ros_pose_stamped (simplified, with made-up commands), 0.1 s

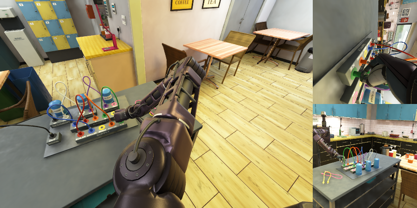R 290 -543 68, 35 -61 -71, 87 49 1, 0, tips 10 34 104, 13 50 106, 6 37 57, -8 34 51, -17 33 46. Base. Head -86 41. Camera 54 -84 594, 6 -75 -66, -100 -7 0
pose: {position: {x: 0.2899, y: -0.5434, z: 0.0679}, orientation: {x: 0.468, y: 0.798, z: -0.188, w: 0.331}}
gripper: {position: 0.0000}
thumb: {thumb_x: 0.0105, thumb_y: 0.0342, thumb_z: 0.1036}
index: {index_x: 0.0130, index_y: 0.0499, index_z: 0.1057}
middle: {middle_x: 0.0057, middle_y: 0.0372, middle_z: 0.0568}
ring: {ring_x: -0.0081, ring_y: 0.0338, ring_z: 0.0511}
little: {little_x: -0.0174, little_y: 0.0332, little_z: 0.0458}
base: {forward: 0.0000, left: 0.0000, turn_left: 0.000}
head: {pan: -1.499, tilt: 0.723}

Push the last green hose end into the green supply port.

pose: {position: {x: 0.2866, y: -0.5432, z: 0.0557}, orientation: {x: 0.467, y: 0.802, z: -0.187, w: 0.323}}
thumb: {thumb_x: 0.0152, thumb_y: 0.0546, thumb_z: 0.0939}
index: {index_x: 0.0180, index_y: 0.0265, index_z: 0.0947}
middle: {middle_x: 0.0057, middle_y: 0.0371, middle_z: 0.0550}
ring: {ring_x: -0.0081, ring_y: 0.0338, ring_z: 0.0491}
little: {little_x: -0.0173, little_y: 0.0331, little_z: 0.0449}
base: {forward: -0.0001, left: -0.0001, turn_left: 0.000}
